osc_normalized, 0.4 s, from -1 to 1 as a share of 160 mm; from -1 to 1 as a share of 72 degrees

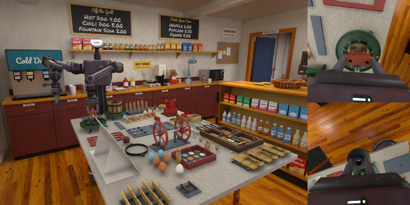R 538 -340 282, 0 0 -100, -100 3 0, 33. L 534 -61 174, -1 1 -100, 26 -97 -1, 71. Base. Camera 2260 65 621, -95 24 -22, 25 97 -1

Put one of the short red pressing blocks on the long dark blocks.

[0.000, 0.000, 0.000, 0.000, 0.000, 0.000, 1.00, 0.001, -0.003, -0.012, 0.000, 0.000, 0.000, -0.11, 0.000, 0.000, 0.000]
